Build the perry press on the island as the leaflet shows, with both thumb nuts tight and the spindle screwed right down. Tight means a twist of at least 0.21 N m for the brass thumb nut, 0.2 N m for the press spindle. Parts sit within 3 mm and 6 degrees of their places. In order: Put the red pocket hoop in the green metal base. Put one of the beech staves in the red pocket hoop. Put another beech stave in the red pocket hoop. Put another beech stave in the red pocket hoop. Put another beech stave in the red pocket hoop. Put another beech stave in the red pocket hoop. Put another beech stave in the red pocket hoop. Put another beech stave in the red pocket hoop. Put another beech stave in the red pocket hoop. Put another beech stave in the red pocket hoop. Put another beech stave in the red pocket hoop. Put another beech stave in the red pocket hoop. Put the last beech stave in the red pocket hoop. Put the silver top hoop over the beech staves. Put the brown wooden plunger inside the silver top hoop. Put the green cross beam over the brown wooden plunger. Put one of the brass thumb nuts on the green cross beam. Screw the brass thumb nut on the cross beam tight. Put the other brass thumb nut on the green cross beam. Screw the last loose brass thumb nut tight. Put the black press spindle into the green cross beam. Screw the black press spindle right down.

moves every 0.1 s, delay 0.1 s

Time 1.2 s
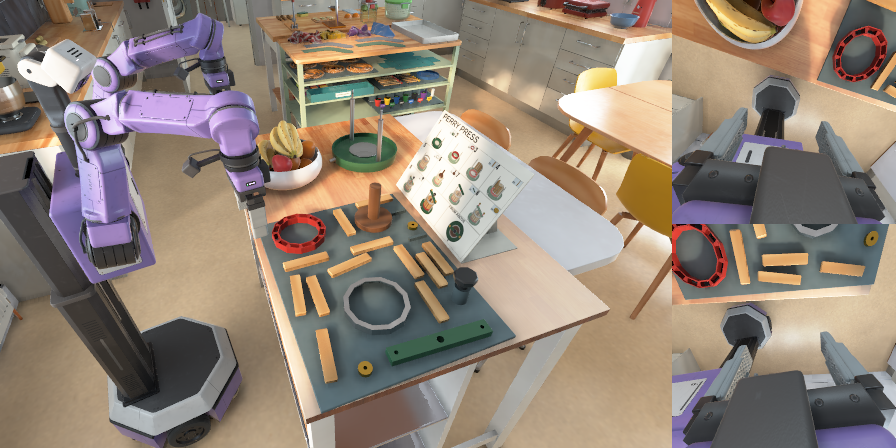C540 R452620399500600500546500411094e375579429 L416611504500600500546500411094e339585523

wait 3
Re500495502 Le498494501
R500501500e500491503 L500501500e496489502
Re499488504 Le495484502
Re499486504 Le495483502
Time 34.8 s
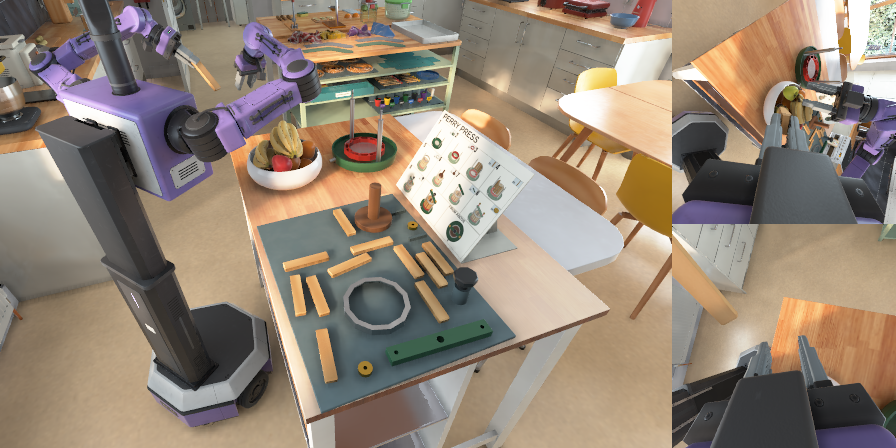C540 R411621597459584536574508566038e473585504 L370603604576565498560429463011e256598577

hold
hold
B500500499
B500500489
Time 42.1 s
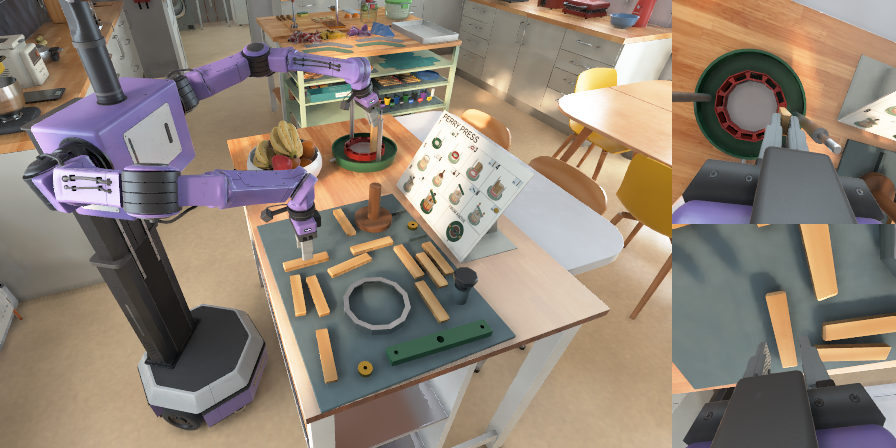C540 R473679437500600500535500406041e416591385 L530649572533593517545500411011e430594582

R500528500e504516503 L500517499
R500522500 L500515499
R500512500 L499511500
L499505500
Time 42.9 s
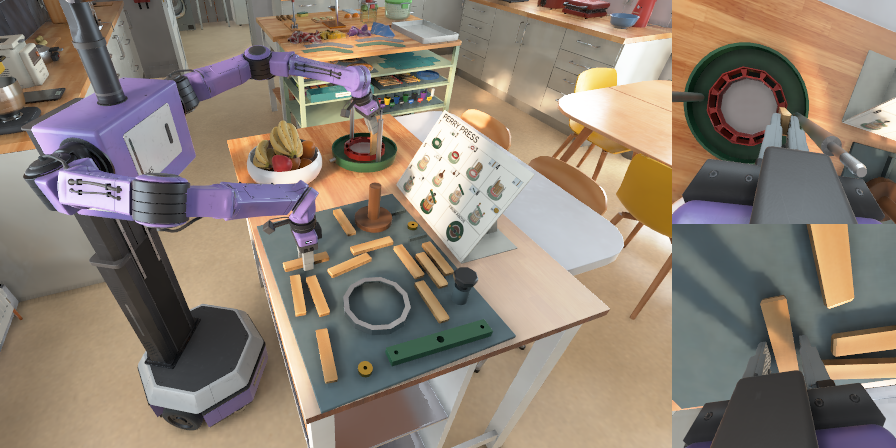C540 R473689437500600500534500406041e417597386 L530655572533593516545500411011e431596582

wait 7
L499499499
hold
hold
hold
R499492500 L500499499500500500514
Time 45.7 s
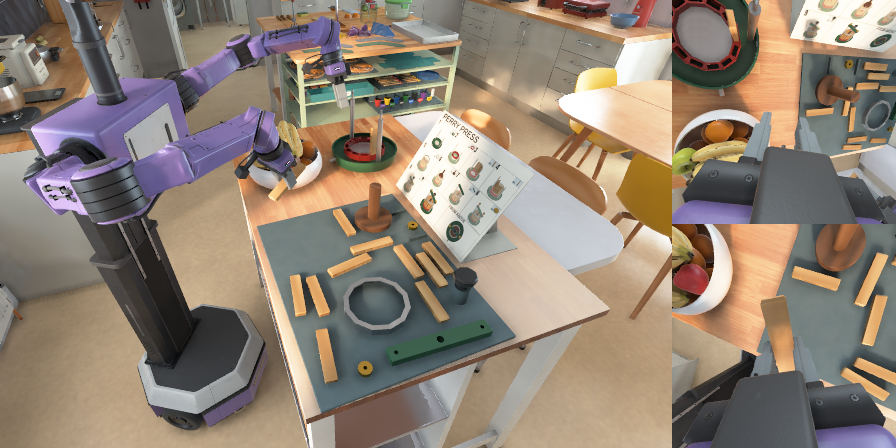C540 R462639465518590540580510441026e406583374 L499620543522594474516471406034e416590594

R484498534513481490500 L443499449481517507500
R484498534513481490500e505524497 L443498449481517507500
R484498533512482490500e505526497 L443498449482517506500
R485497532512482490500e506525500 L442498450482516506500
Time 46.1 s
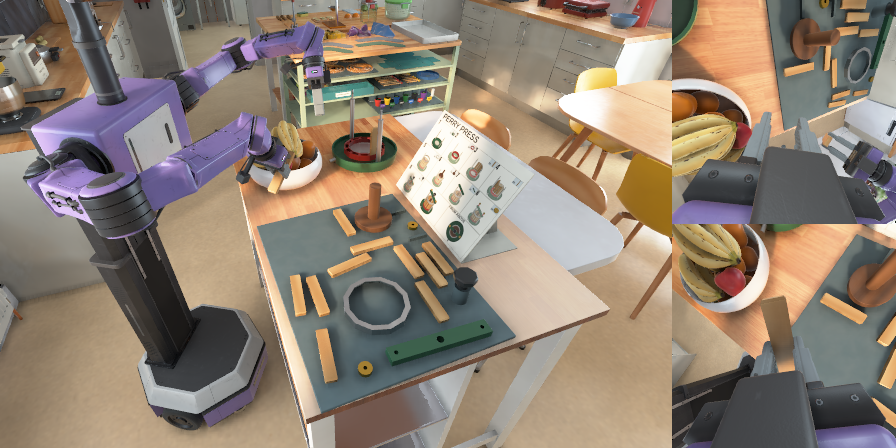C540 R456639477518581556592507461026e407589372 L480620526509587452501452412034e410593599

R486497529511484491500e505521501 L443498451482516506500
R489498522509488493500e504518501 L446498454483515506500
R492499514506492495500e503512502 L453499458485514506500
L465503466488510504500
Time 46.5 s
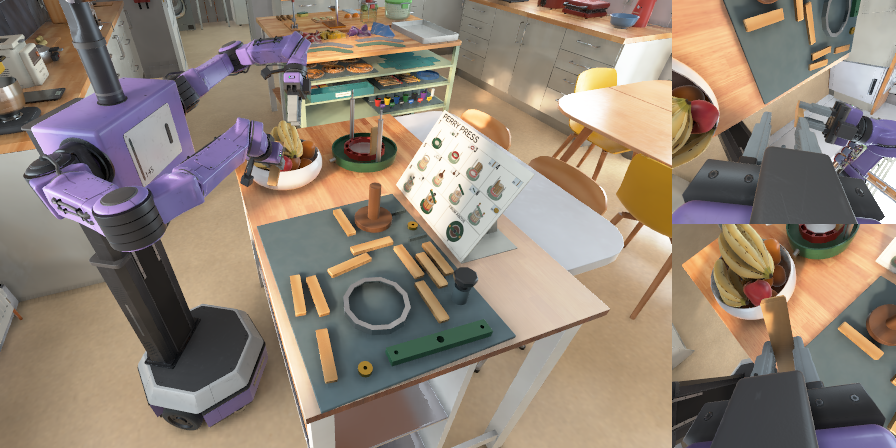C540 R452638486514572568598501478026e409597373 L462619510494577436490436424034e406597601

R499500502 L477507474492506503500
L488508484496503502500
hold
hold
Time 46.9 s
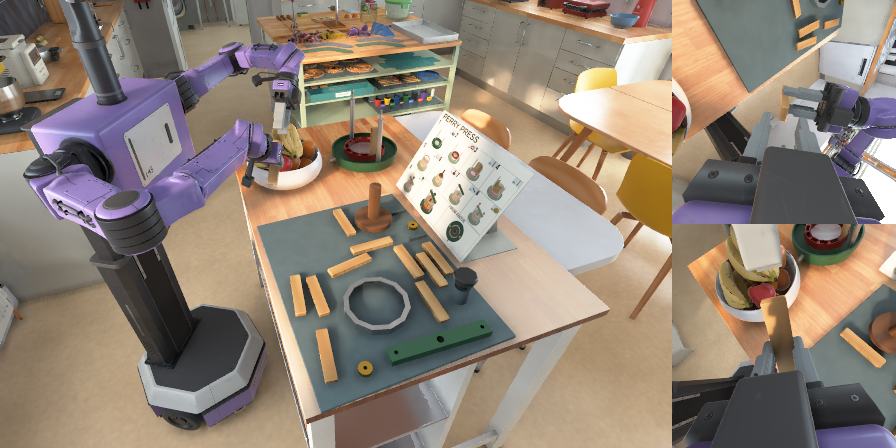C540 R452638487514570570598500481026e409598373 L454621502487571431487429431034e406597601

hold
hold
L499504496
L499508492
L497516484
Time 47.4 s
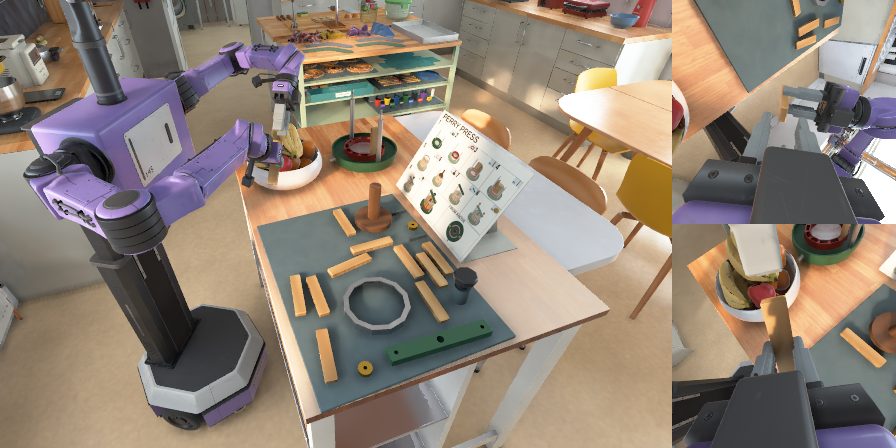C540 R452638487514571570598500481026e409598373 L454622501486571430487429431034e406597601

L496521479
L496520480
L497514485
L498507493
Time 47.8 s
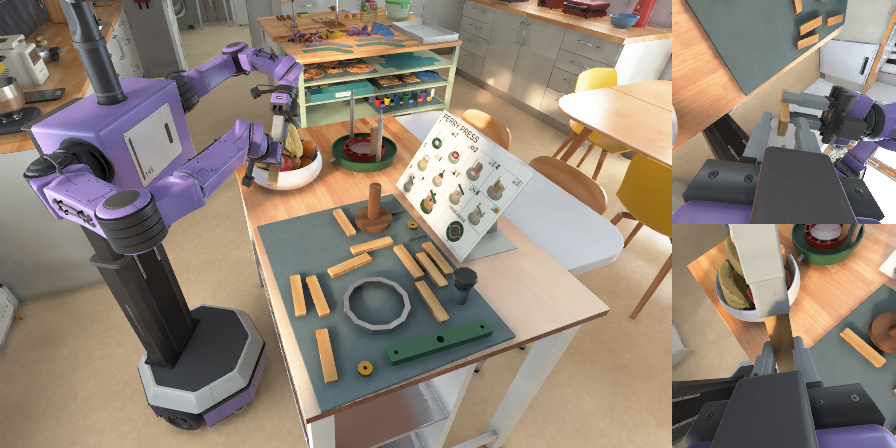C540 R452638487514571570598500481026e409598373 L453628495486571431487429431034e409597600

L499503497
hold
hold
L500500500
L500500500500500500466
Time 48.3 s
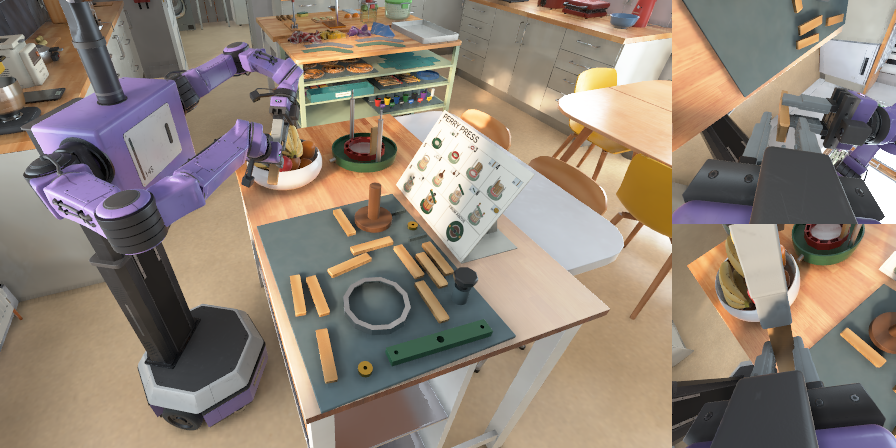C540 R452638487514571570598500481026e409598373 L453629494486571430487429431034e410597599

hold
hold
hold
hold
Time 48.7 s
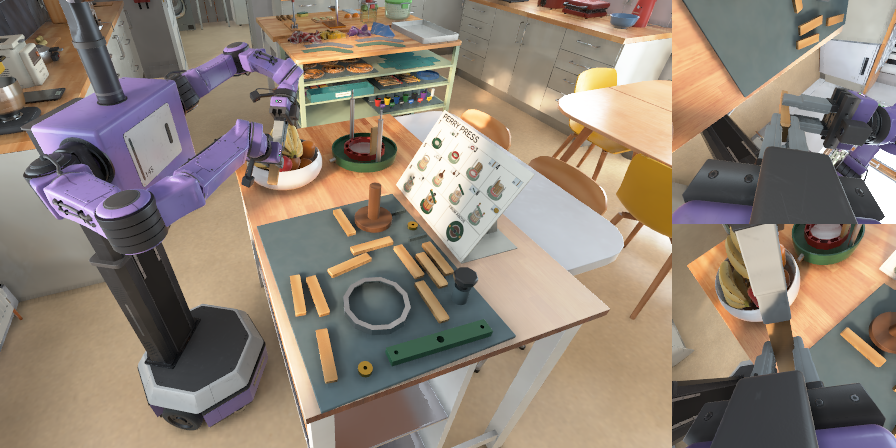C540 R452638487514571569598500481026e409598373 L453629494486571431487429431011e410597599

hold
R499500500500500500514
R499500500500500500512
hold
hold
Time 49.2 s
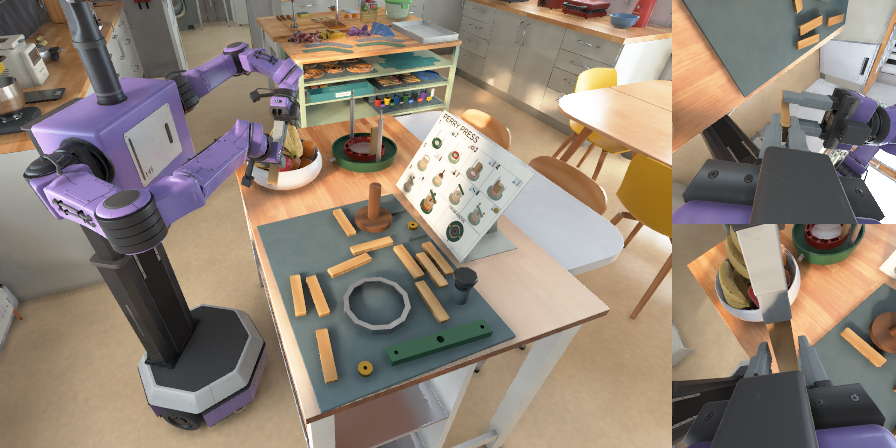C540 R451638487514571569598500481038e409598373 L453629494486571430487429431011e410597599

R500499499
R500498498
R499493493500499500500 L500498501
R498486486499498500500 L501495504500499500500
R499483481496496499500 L505486515502497501500
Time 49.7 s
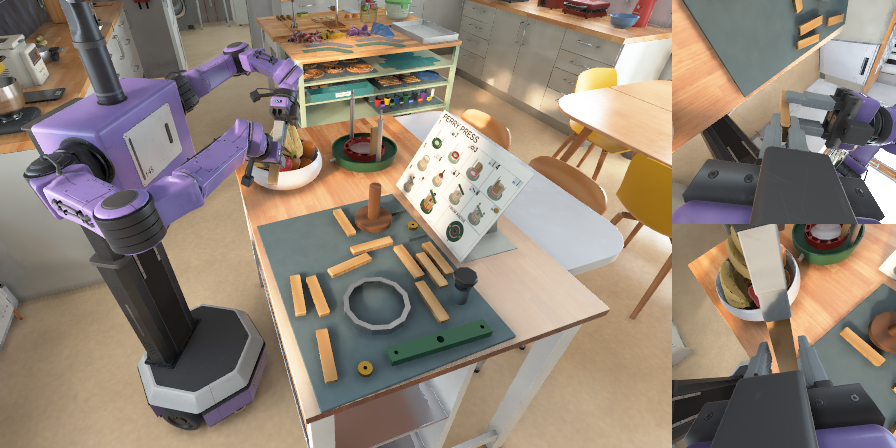C540 R451637486513571569598500481038e409598372 L453629494486571430487429431011e410597599

R502487482491492498500 L511475530504493502500
R506493485487489498500 L518471545506488504500
R509499489484486498500 L525479556507485505500
R511504490482485497500 L531490562509482506500
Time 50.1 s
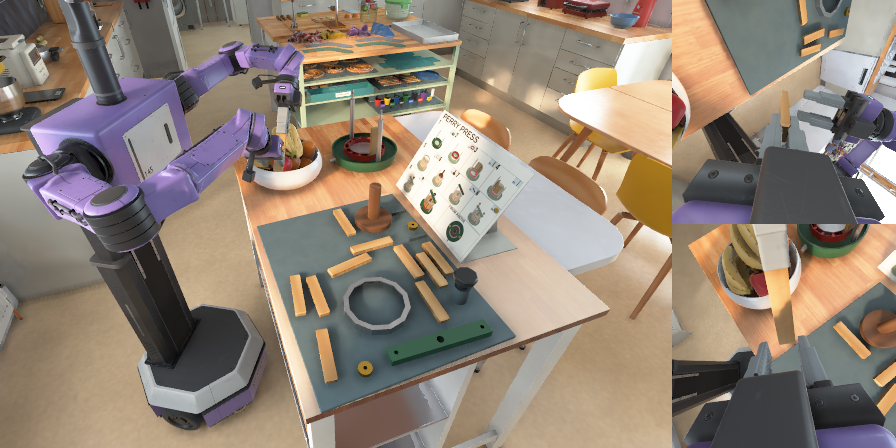C540 R453633480508579561600496492038e408593372 L458621506492574433497433426011e405597602

R512508490482484497500e514492523 L536498564510481506500
R512518489482483496500e514497523 L538500564510480507500
R512532489482483497500e515504524 L538501564510481507500
R512549488481484496500e515509524 L535501564510481506500
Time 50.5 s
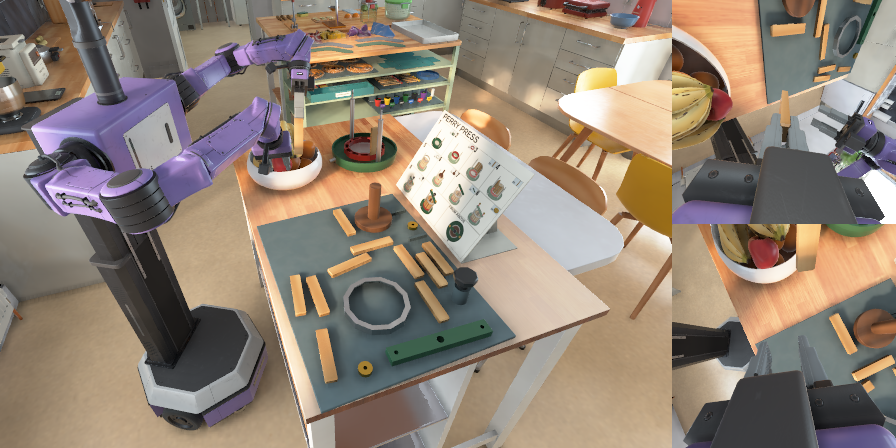C540 R456636477501588547599493510038e412592378 L468620525499579439516440422011e402599603

R513561489481484496500e515515524 L531502565511481506500
R513565489482485496500e514519523 L525502567511480506500
R512563490484486497500e513521523 L518502568511480506500
R509552491487488497500 L510502569510480506500
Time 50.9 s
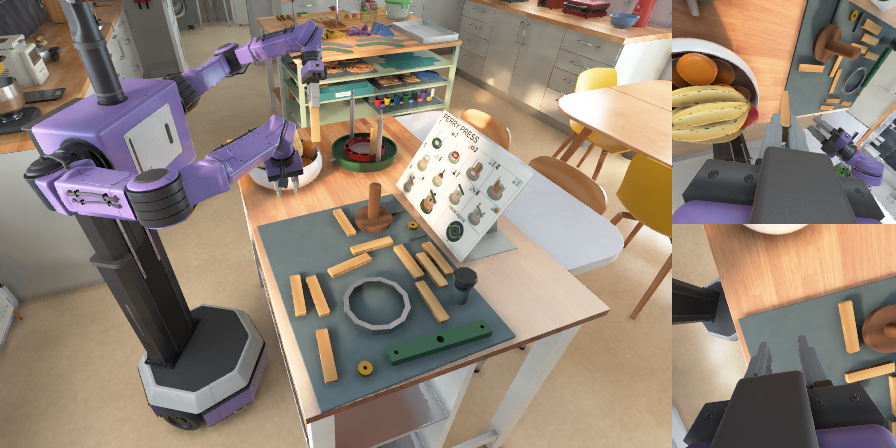C540 R461656473498596527595493530038e417596386 L479621547505586449538451421011e401599604

R505536493491492498500 L502502570510480507500
R503519496495496498500 L495501571510480507500
R501508498 L489501572511480507500
L485504572511481506500
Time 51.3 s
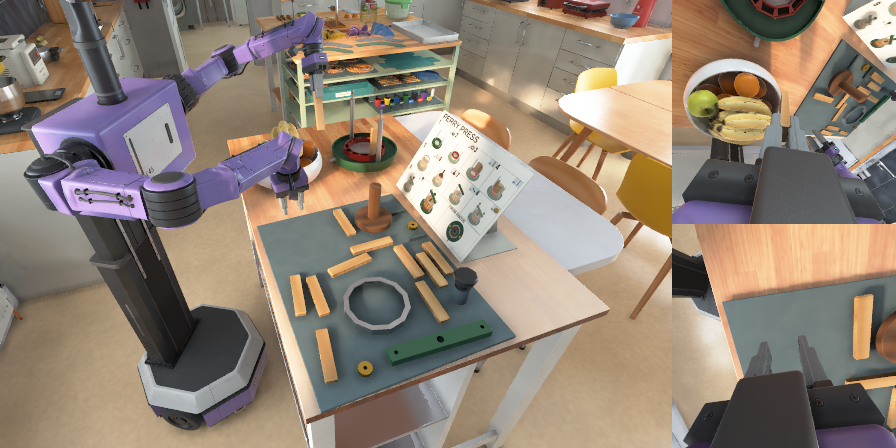C540 R463668471498599517592495539038e420601391 L479621570509591460558463428011e398601605

L483510573511481507500
L484521570510481506500
L487534566509482506500
L491543560509484506500
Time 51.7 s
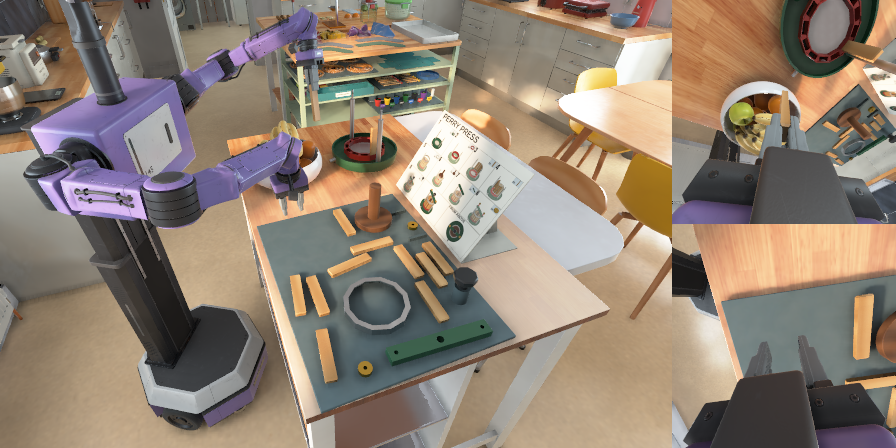C540 R463668471499599517592495539038e420601391 L474625594510596473575475439011e393605607

L493547554508485506500
L495540543507488504500
L497527528505492502500
L498514514
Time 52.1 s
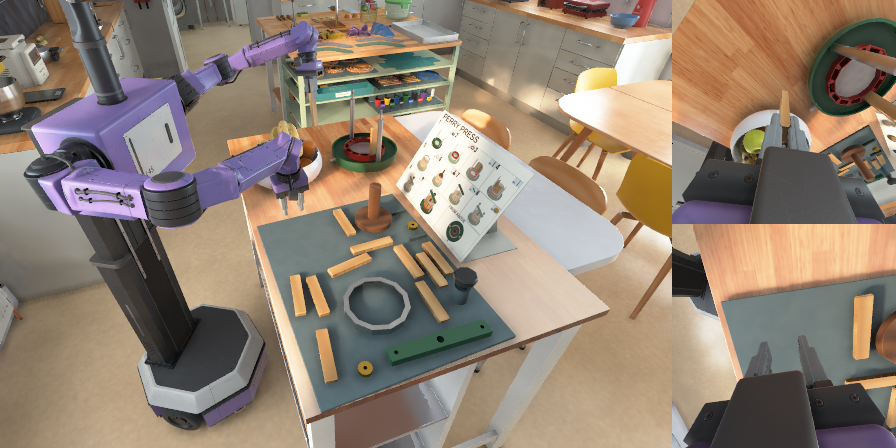C540 R463668471499599516592495539038e420601391 L472639611508598482585485450011e389609608

hold
L500502501
hold
hold
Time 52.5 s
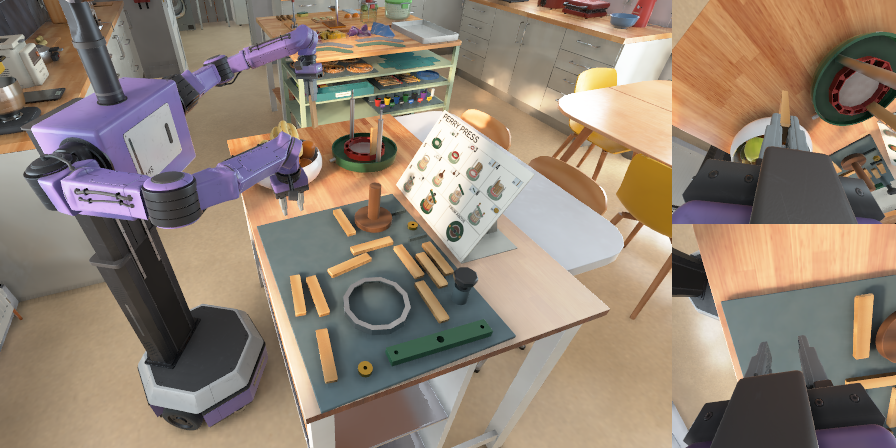C540 R463668471499599517592495539038e420601391 L472642613508598484586486452011e388610608

hold
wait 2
B500500496
L500499500 B500500486
B500500471
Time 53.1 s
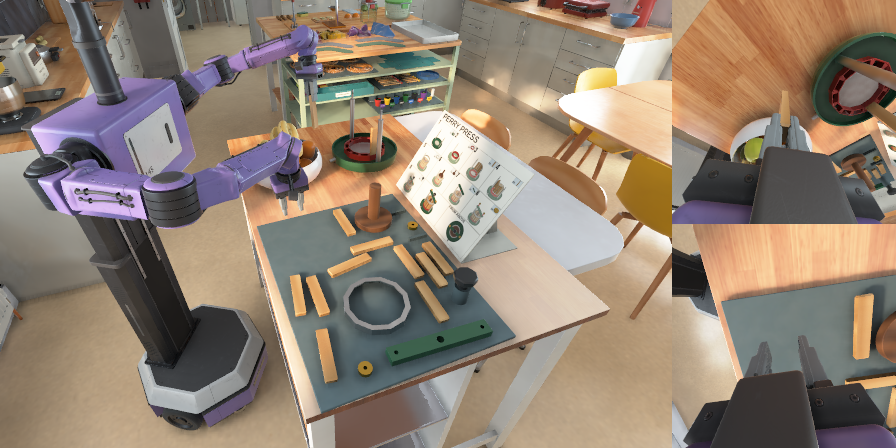C540 R463668471499599516592495539038e419601391 L472642613508598484586486452011e388609608

L501499498 B500500456
R500500497 B500500444
L501499496 B500500434
B500500427
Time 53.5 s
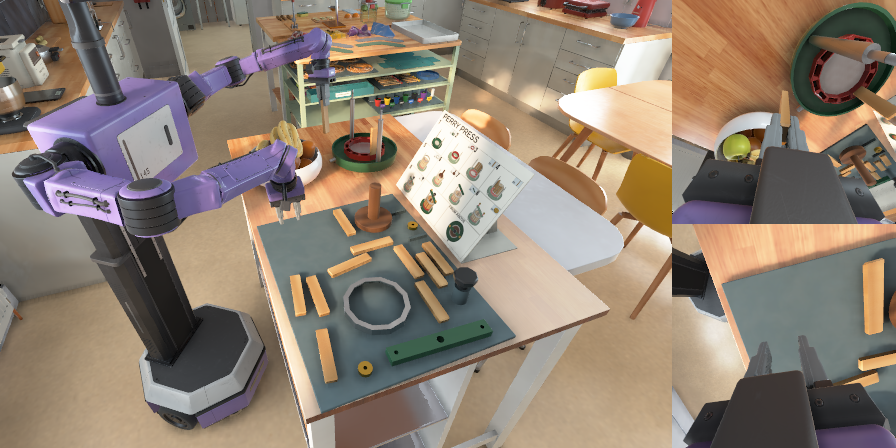C540 R461668458500599516596495529038e409601384 L487642598506598483580485442011e403609602

R499500499 B500500423
L500499499 B500500423
B500500426
B500500433
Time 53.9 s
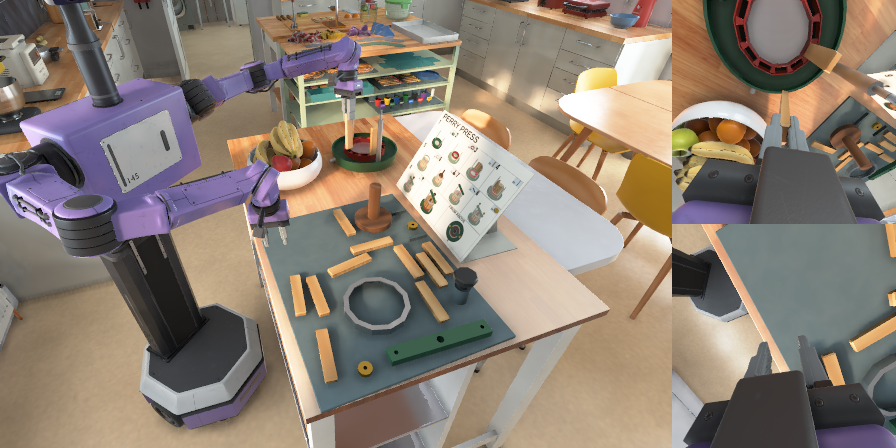C540 R454668433504599516600495508038e387601372 L509642565502598483566486426011e428609587

R500500500 L499500501 B500500442
B500500454
B500500467
R500499502 L500500502 B500500483
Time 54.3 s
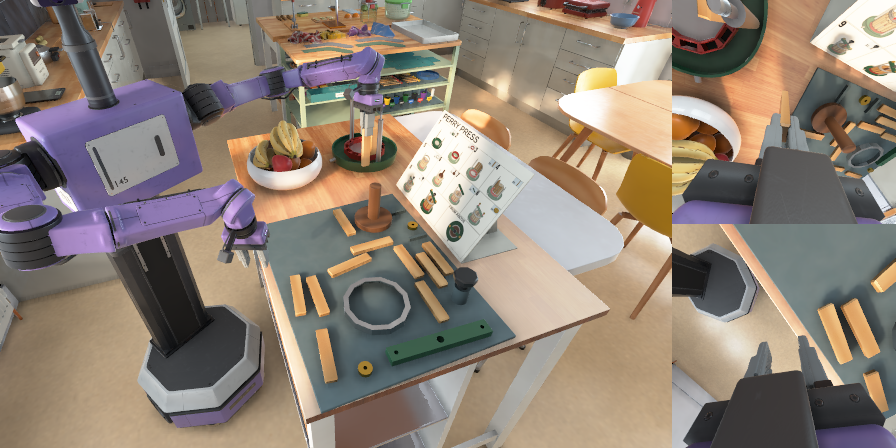C540 R444668415507599515599495490038e368601366 L521642535499599483552486416011e445609571

R501499502 L500500503 B504500501
B513500522
R502500501 L500500503 B523501541
R503502500500499501500 B530501553
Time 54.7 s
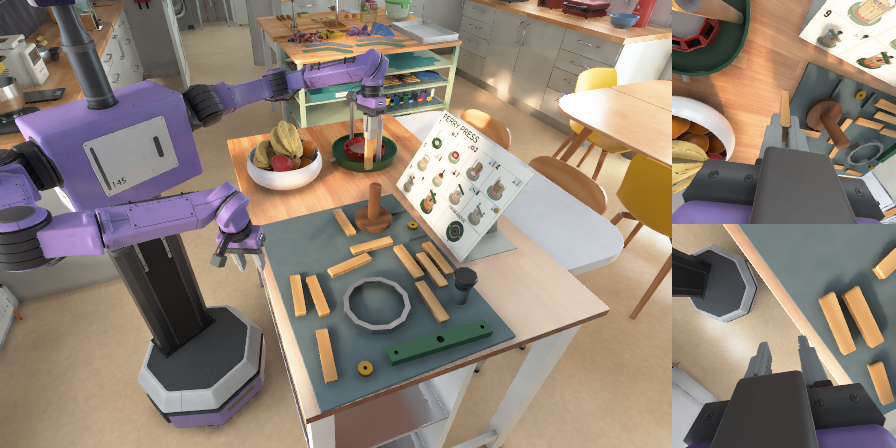C540 R444668413507599515599494489038e369601365 L522641533499598483552485416011e447609569

R504502500 L503502500500499501500 B531502553
B526501542
B514500524
hold
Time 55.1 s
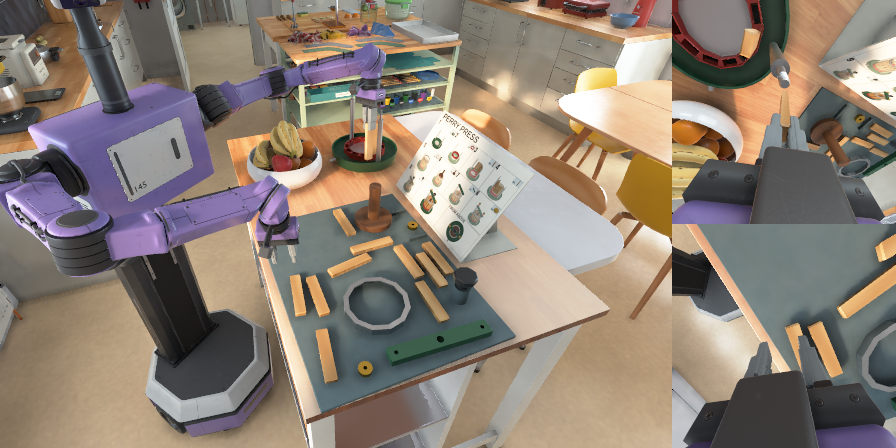C540 R464669421504599516600496505038e394601363 L524642551501598483564486424011e443610576

R494498499 L495496499
hold
hold
L503502499
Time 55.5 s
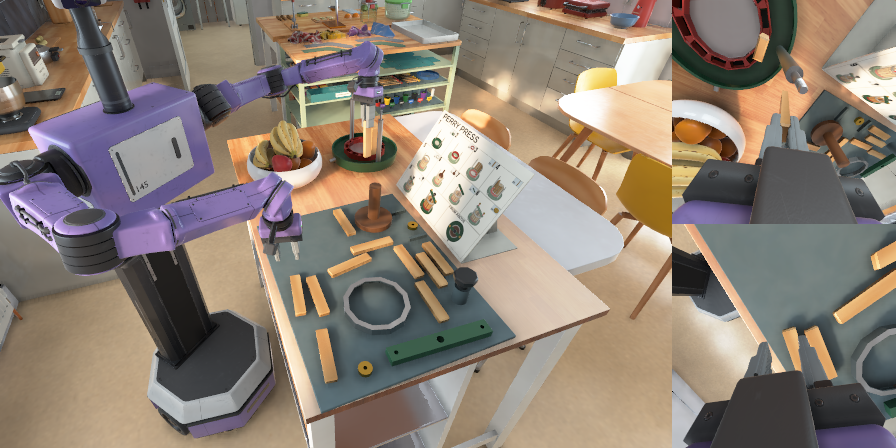C540 R464668422504599516600495506038e396601363 L522641552502598483565486425011e442609576

hold
hold
hold
hold
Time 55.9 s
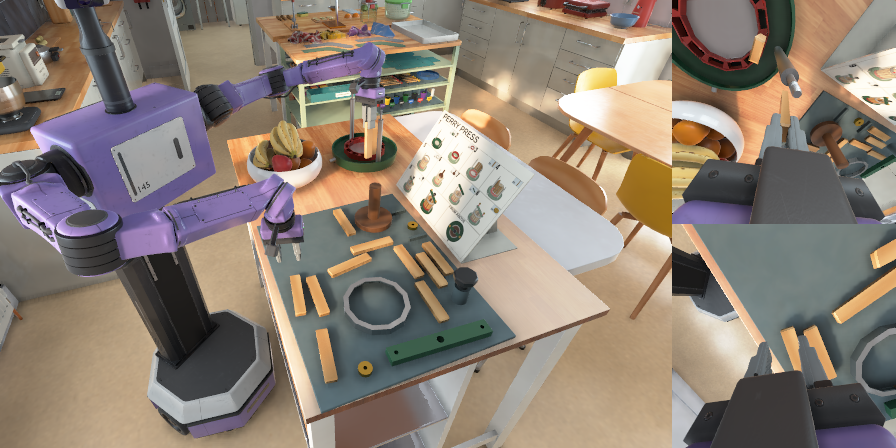C540 R465668422504599516600495506038e396601362 L523642552501598483565486425011e442609576

hold
R501500500 L501500500500501500500
hold
R500500498 L499497500500500500500
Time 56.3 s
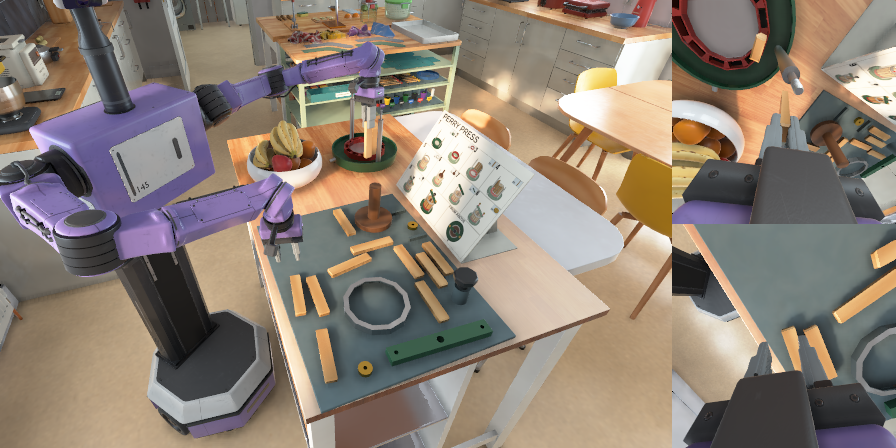C540 R464668422504599516600495506038e396601363 L523642552501598483565486425011e442609576

R502500492498498500500 L499490500500498500500
R505500483495496501500 L500479500501497500500
R510501471490492502500 L500463500502496501500
R514504464488490502500 L500448500503496501500
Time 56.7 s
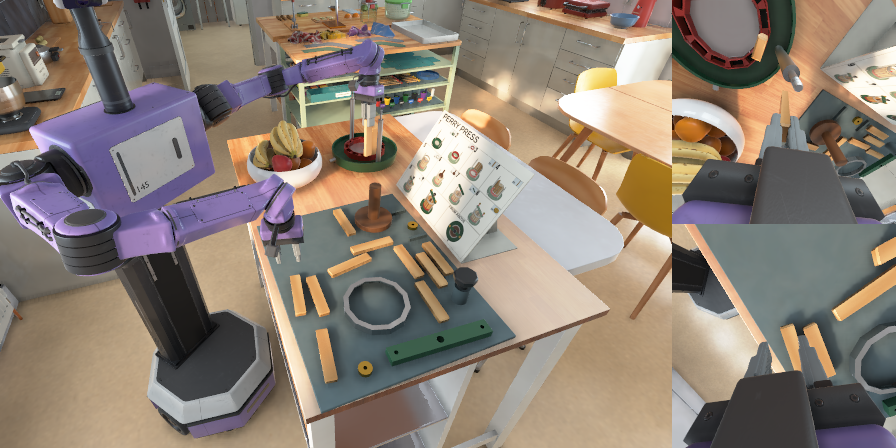C540 R465668420503599514600496508038e396600363 L523639552502598483565486426011e443609576

R513513466489490502500 L500437500504495501500
R509520474492493501500e504511505 L500436500504495501500
R504521485e503513503 L500445500503495501500
R502516493e501511501 L500457499e509484491
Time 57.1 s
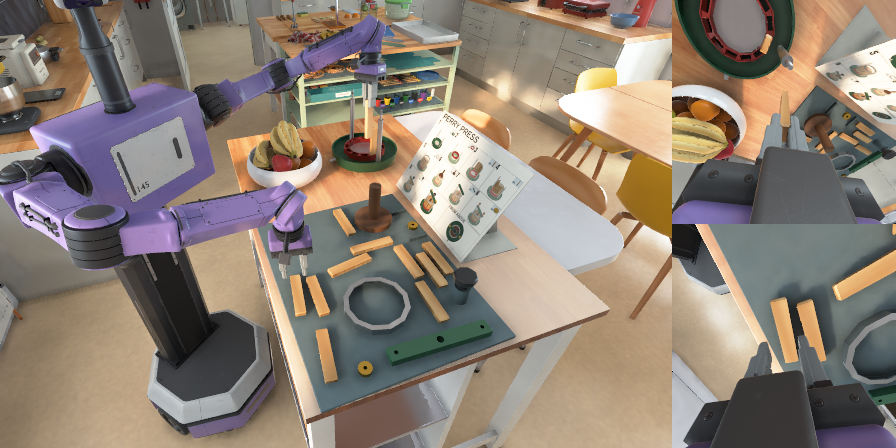C540 R469672409500600502598500518038e398601365 L523620552501599486570489429011e448602572

R501510498 L500465499502497500500e507476491
R500509500499500500500 L500468501502497500500e502471493
R500506500 L500459502503496501500e500458489
L499444503504495500500e498444484
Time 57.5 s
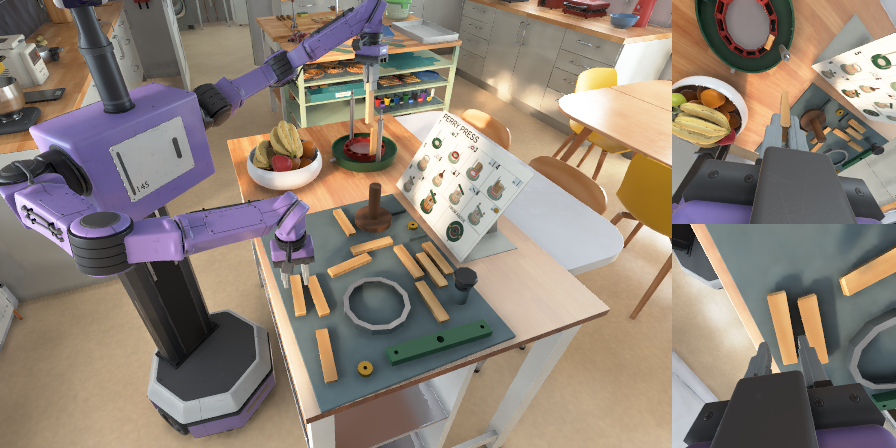C540 R470676407500600500598500519038e399604365 L523608552501599488572491431011e451595569

L499440505504494500500
R499500500 L501442507504493500500
L507467517504493500500e504462473
L516498530504493500500e509483480
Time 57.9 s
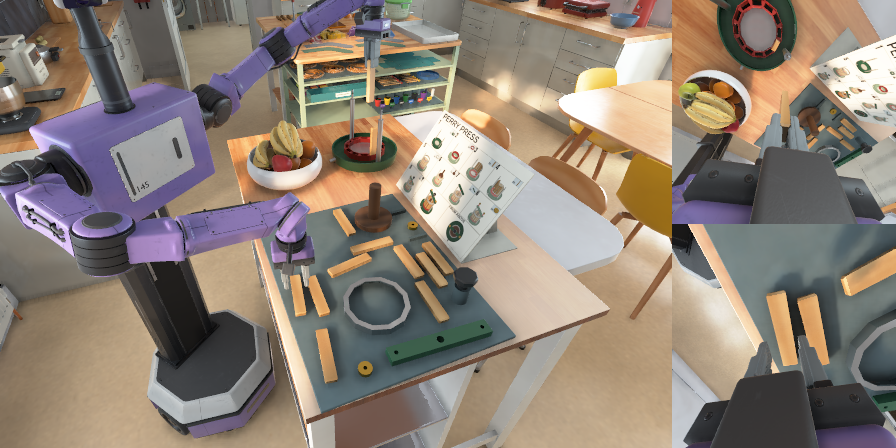C540 R470677407500600500598500519038e399604366 L523589553501600492576494436011e450577562

L523528541504494501500
L527545546504495500500
L527553546503496500500
L524557543503496500500
